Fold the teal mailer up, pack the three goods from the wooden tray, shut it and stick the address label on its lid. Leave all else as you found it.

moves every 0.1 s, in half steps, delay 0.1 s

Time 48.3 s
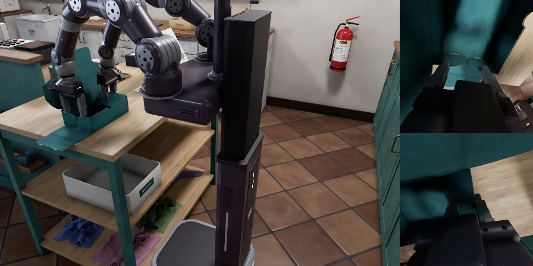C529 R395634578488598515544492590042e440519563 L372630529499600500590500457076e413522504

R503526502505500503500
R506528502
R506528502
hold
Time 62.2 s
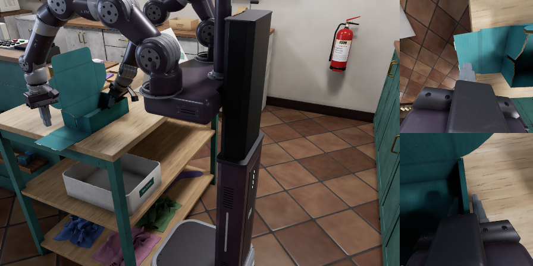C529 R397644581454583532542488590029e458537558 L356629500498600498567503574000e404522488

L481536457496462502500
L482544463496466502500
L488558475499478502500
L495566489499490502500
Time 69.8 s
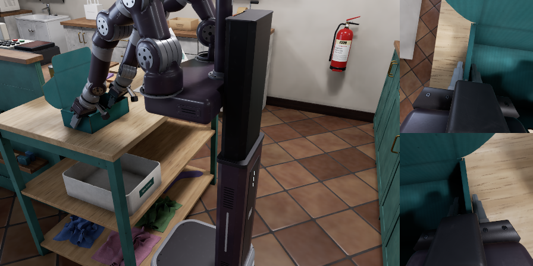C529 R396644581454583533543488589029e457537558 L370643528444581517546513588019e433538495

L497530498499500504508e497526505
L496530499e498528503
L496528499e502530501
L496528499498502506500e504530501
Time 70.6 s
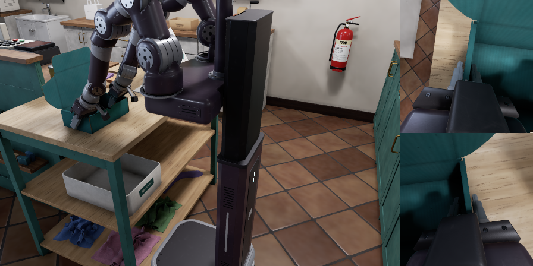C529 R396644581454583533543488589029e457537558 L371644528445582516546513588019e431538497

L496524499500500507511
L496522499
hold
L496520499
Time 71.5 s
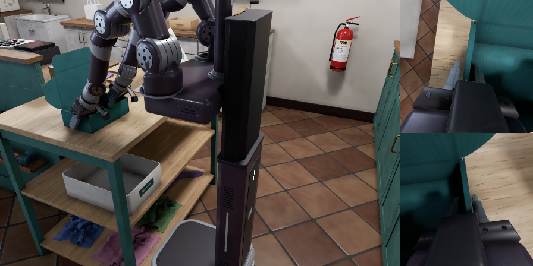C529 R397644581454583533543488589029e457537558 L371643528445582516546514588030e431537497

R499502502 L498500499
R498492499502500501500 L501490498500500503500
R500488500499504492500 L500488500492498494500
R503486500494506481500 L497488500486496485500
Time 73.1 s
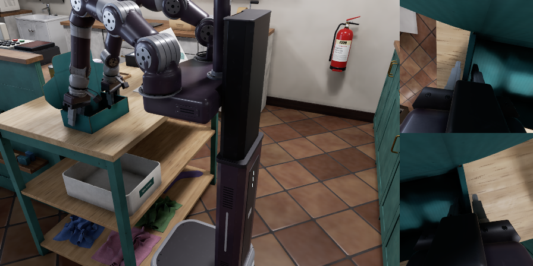C529 R398641580491597521546485588026e437524563 L371640528476597495546516587027e410523511

R504500498487502481500 L506500499493496478500
R505500496483502478500 L507500500492496473500
R503500495489502485500 L506498502495498479500
R504500498495502494500
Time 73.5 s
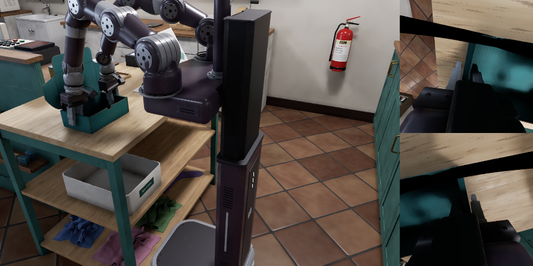C529 R399641580503599513546487588024e435526565 L371640527491599490546514588024e408526511

R504498498
R504498498500500500490 L504498498500500503489
hold
L502500501500500500500
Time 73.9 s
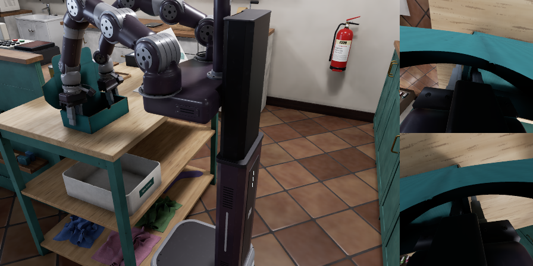C529 R399641579507599511546487588023e435527566 L371640527494599489546513588016e408526511

hold
hold
R498500499502500501497 L503500502
R500500497 L504500501
R504500488 L510500493
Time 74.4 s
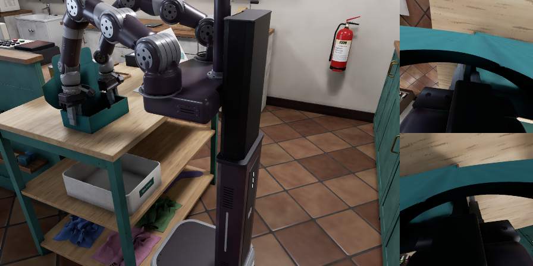C529 R399641580506599510546488588016e435527566 L371640527494599490546512588016e408527510

R511500478 L517500480
R520500461503500500500 L527500465499498502500
R527500448503498500500 L537500451
R533500440 L542500441497498500500
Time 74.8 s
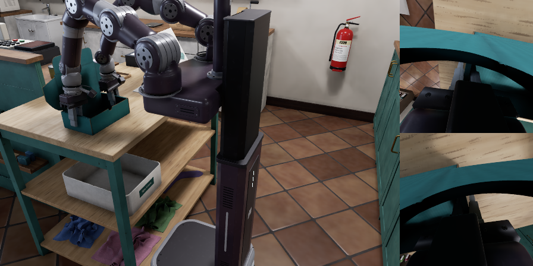C529 R402641576506599510545488588016e436525564 L374640523494599490545512588016e408524509

R535500437501498498500 L544500438496498499500
R534500438501498498500 L543500440496496499500
R530500443501498498500 L541500446
R524500456501498498500 L533500457
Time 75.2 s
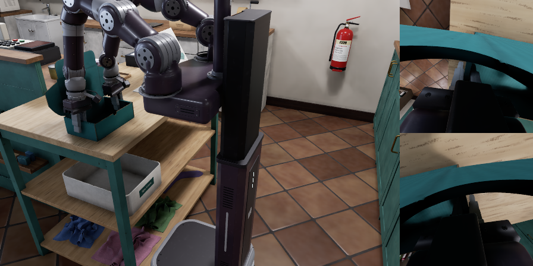C529 R410641562506599511543488589016e437521554 L383640509494599490543512590016e408518502

R516500470 L522498472
R509500484 L514498488
R503500492
L504500501497500500500
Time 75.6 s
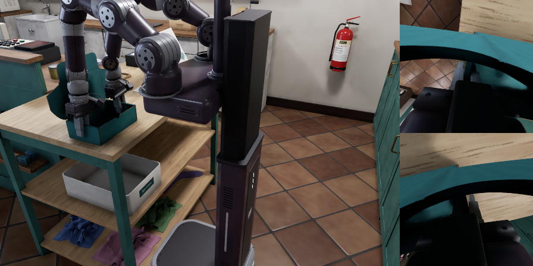C529 R413641557506599511542488590016e438520552 L387640504494599490543512590016e408517501

hold
hold
R500500497501500498516 L504500501498500499516
hold
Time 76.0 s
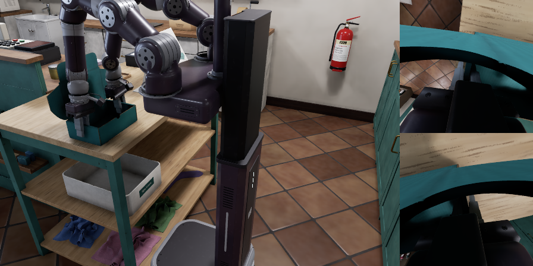C529 R413641557506599510542488590016e438520552 L387640504494599490542512590016e408517501

L502498501
hold
R504492501 L502490501
R504454498500500497500 L506456502497500498500
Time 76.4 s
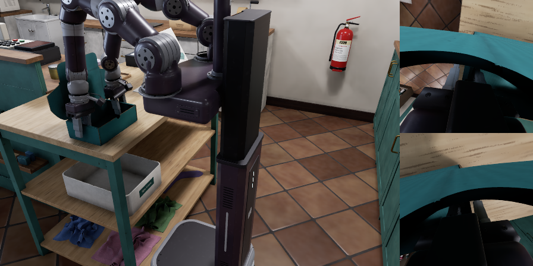C529 R412641557507599511542487590032e438520551 L387640504495599489542512590032e408516501

R507416497496502495505 L510420500496500495506
R527408510496508495500 L518402495499500492500
R546422528495516497509 L524402487502500490520
R565446546496524499500 L529406476505498489500
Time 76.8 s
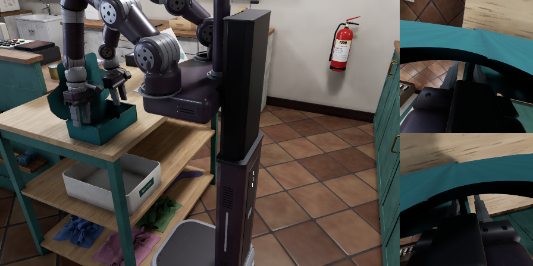C529 R414628557509599509544488589037e443510552 L389626503498599487543512590038e414505498

R578464560496530502509 L536412467506498487516
R584472564496532502500 L539414462509498487500
R584474564496532502508 L538420461509500487500
R584474564498532503500 L525450476506500492500
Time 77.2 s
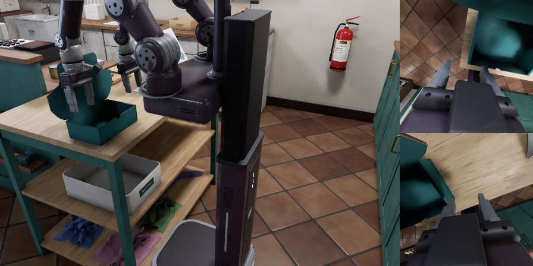C529 R431618571509600503563492577064e456496565 L396605496506600494543503590070e428488484

R584474564499532502509 L511482491
R583474566499534502500
R583474566499532502509
R585474563498532503500
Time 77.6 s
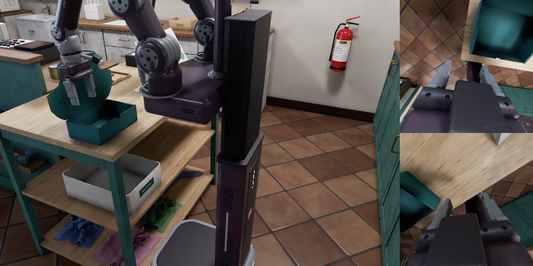C529 R446613583506600499578496562072e466491573 L398601494509600496543500590070e429486483

R587474561498532503509
R585474563497532500500
R581474559498530499500
R552484537500520500500
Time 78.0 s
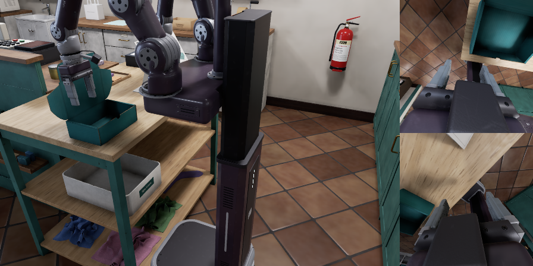C529 R463608596503600495591500543090e481486581 L399601494509599495543500590070e429486483

hold
hold
R501498498
hold
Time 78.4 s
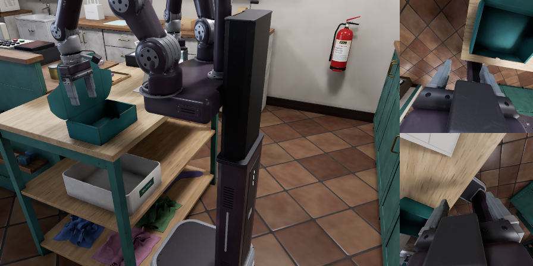C529 R470606601502600494594500534090e486485582 L399601494509599495543500590070e429487483

hold
R506498499 L504496498
R506498499 L505496496
hold
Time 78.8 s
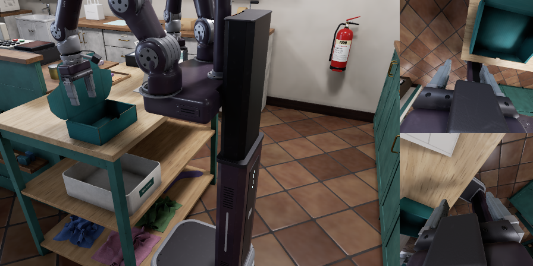C529 R470606601502600495594500534090e486485582 L399601494509599495543500590070e429486483

L502498497
hold
hold
R504498498 B499500501
B495499511
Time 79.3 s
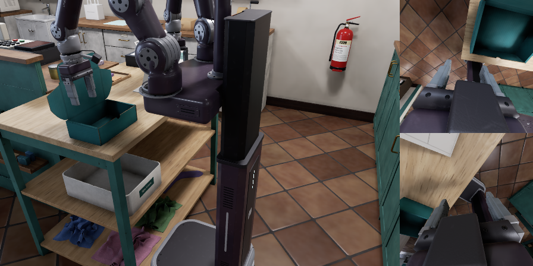C529 R470606601502600495594500534090e486485582 L399601494509599495543500590070e430486483

B487496527
B479493543
B472491556
B469490564
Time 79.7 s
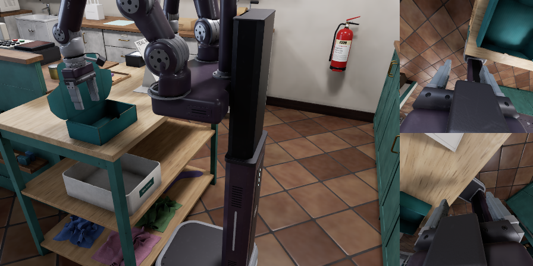C529 R467606596503600495589500545090e486485579 L409601481510599496532500595070e441486473

R503498500 B468489566
B469490563
B474491555
L499500502 B480494541
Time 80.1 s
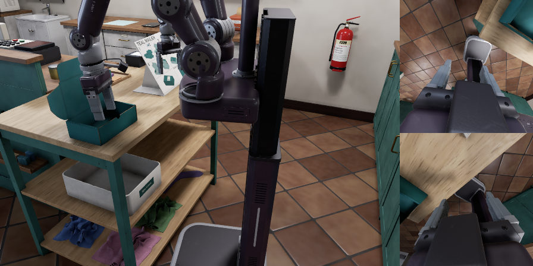C529 R465606587503600496580500559090e486485575 L427601464510600498516500599070e457486463

B488497524
B495498511
B498498512
B495496523
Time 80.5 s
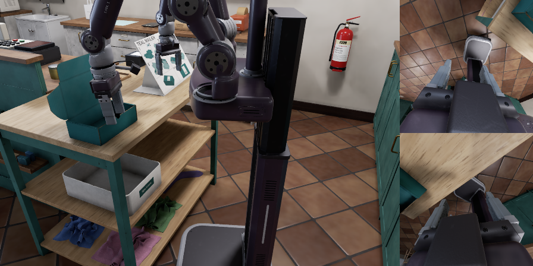C529 R464606584504600496576500565090e486485572 L435601459510600499509500600070e466486459

B491494537
B488492550
B485490560
B484488568
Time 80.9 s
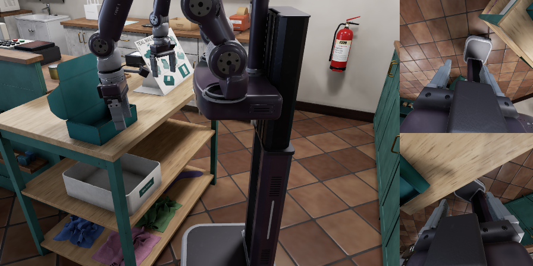C529 R459606578504600496568500574090e483485569 L445601450510599500497500600070e475486455

B483487573
B482487575
B482487575
B483487571
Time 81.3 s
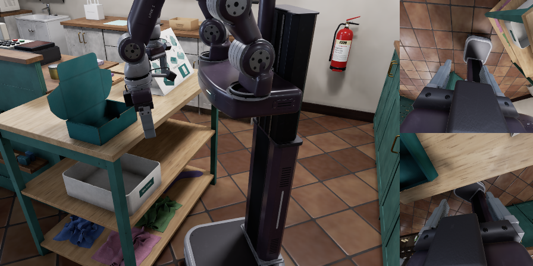C529 R451606565505600497548500588090e476485562 L468601437510599503472500596070e499486449

B485489565
B487491557
B489492546
B492494533
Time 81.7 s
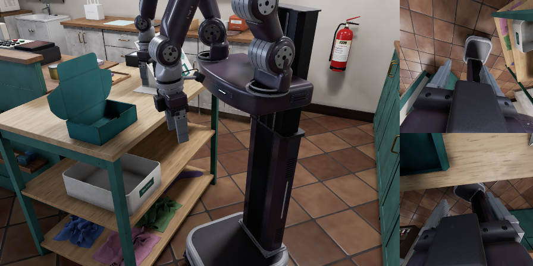C529 R448606556505600498533500594090e473485557 L486601432509600504458500591070e512486449

B495497519
B498498509
B497495513
B494490527
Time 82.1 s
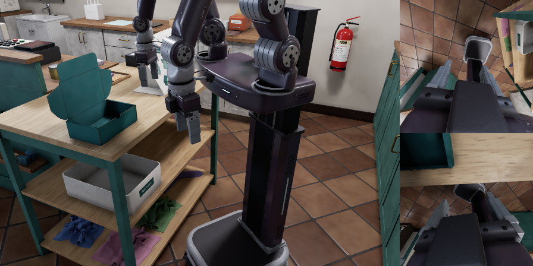C529 R447606553506600499528500596090e472485554 L491601432509600504453500588070e518486449

B490485542
B487480554
B485475564
B485473570
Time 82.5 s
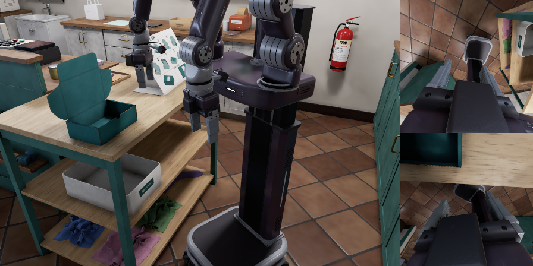C529 R444606547506600500512500599090e468485553 L507601434508599506439500579070e531486456

B485473571
B485475568
B486477560
B489481549
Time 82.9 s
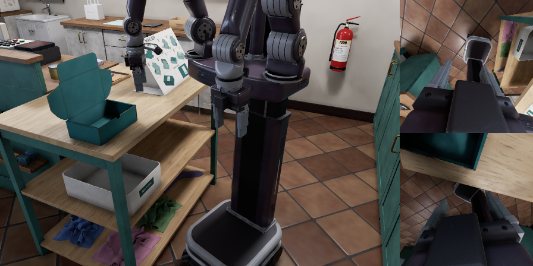C529 R440606540506600500494500600090e464485550 L522601440507599507426500567070e541486464

B492487536
B495493520
B497496511
B494493519
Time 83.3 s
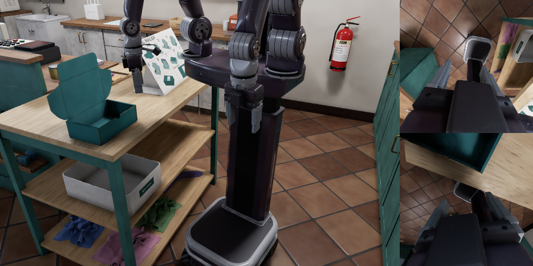C529 R439606536506600501485500599090e461485547 L530601444506600508420500560070e547486471

B488486536
B483480549
B481479552
B484482545
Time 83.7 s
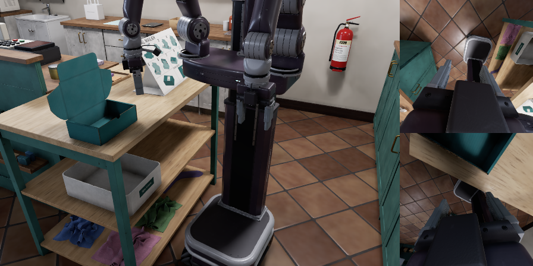C529 R440606532505600502474500597090e460485547 L540601451505599509414500551070e553486479

B490488529
hold
hold
hold
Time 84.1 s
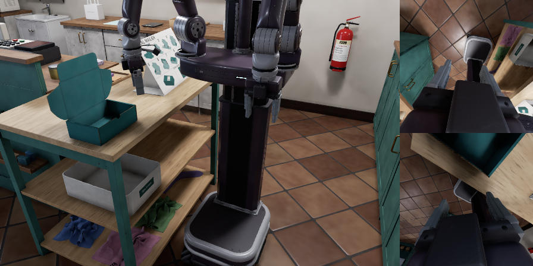C529 R439606531506600502468500595090e459485546 L545601458505600508410501545070e557486487

hold
hold
hold
hold
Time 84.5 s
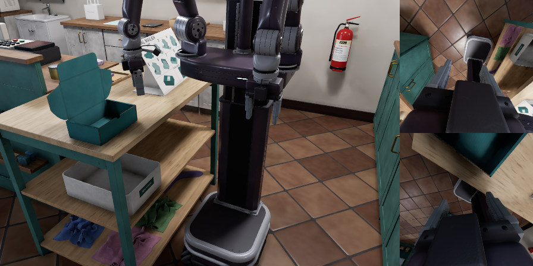C529 R440606531505600502468500595090e459485546 L546601457505599509410500545070e557486487

hold
hold
hold
R498510540500484500500e504512525 Le505508511
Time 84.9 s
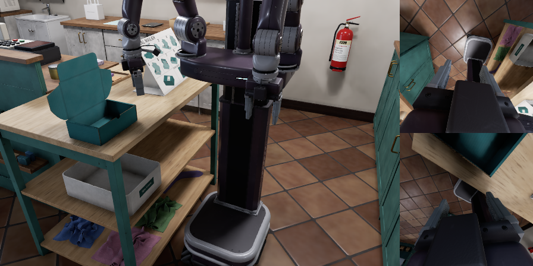C529 R440606530505600502468500595090e459485546 L546601457505599509411500545070e557486487

R493522579500470500500e492514539
R492526595500464500500e484516543 Le501504506
R490526594500462503500e474512540
R491528592502462501500e468514541
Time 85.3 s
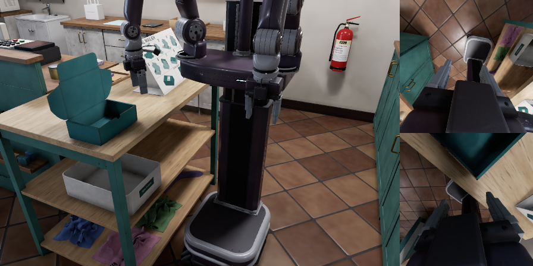C529 R438611546505600502448501586090e457487553 L546601457505600509410500545070e558487489

R491526592502462501500e465516546
R489526592502462501500e466518552
R484524592503464502500
R475522595500466503500
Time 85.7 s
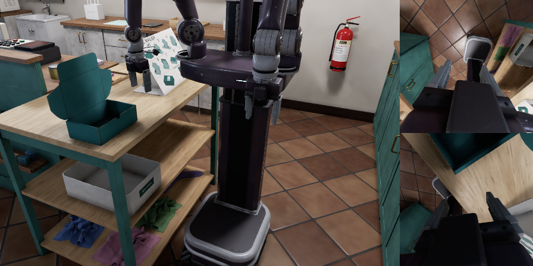C529 R435617564504600503427501568090e449491563 L546601457505599509410500545070e558487489

R467520592499470504500
R464514575499476504500
R465508556500482503500
R467504547500486503500
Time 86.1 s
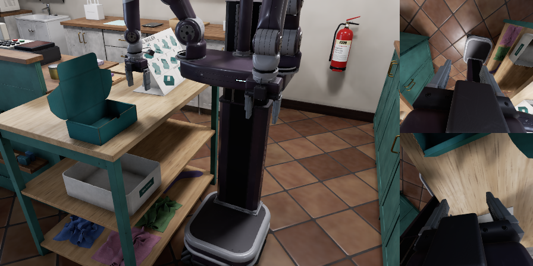C529 R428622582502600501414501550090e440496579 L545601457505599509410500545070e558487489

R462504547499488504500
R446508555498490503500
R428512564499492502500
R415514562
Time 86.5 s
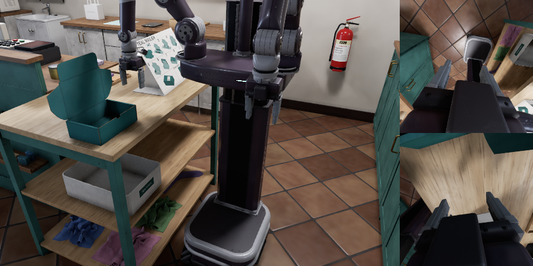C529 R419624592501600499410501544090e437499585 L546601457505599509410500545070e558487489

R409514556502498501500
R409512553
R409512556502500501494
R418512564
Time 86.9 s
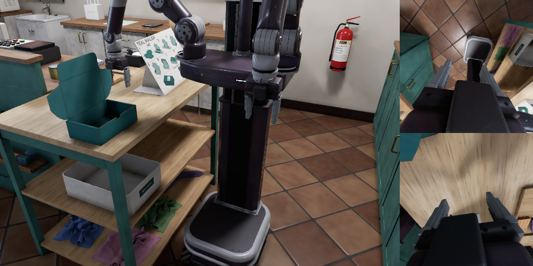C529 R399628604501600499409501542090e431507591 L545601457505599509410500545070e558487489

R427512576502500504488
R439512587503500507500
R451512593503502507489
R456510596504502505500
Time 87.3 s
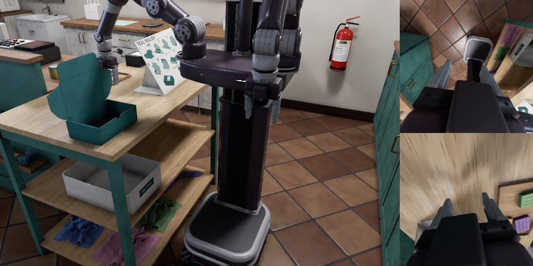C529 R383631622499600500409499542061e425522601 L545601457505599509410500545070e558487489

R458512598504502505489
R460512599504502505500
R461510593504500505500
R476506559504500505500
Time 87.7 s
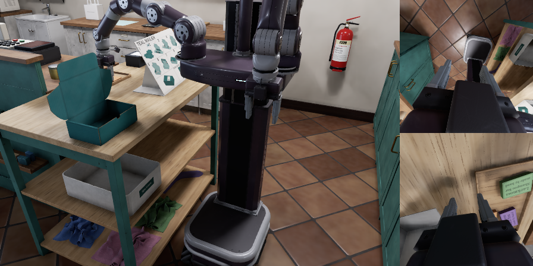C529 R374633640497600501410497543050e424533609 L545601457505599509410500545070e558487489

hold
hold
hold
hold
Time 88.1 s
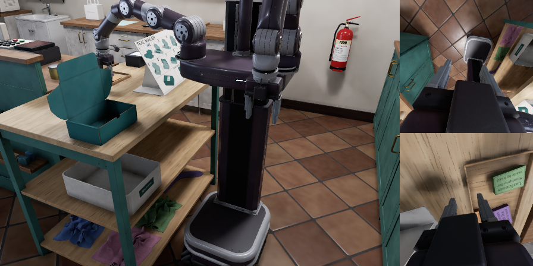C529 R372634645495600502410495543050e424539612 L546601457505599509410500545070e558487489

R502500501
R497514505500502500482
R487536508500504500500
R483550507500506500500
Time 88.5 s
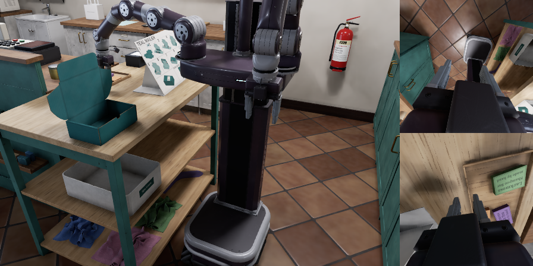C529 R371636646495600502410495544032e424541612 L546601457505599509411500545070e558487489

R489550505
R496540502
R500524500500500500500
R503510500500500500497
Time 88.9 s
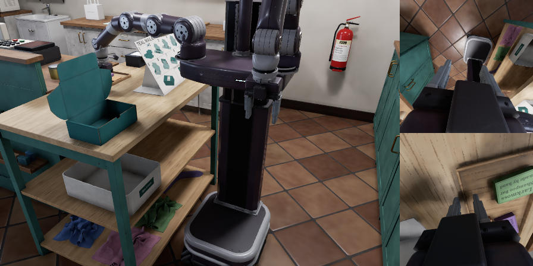C529 R369647647496600502411496546032e422556613 L545601457505599509410500545070e558487489

hold
hold
hold
R501498498500500500471
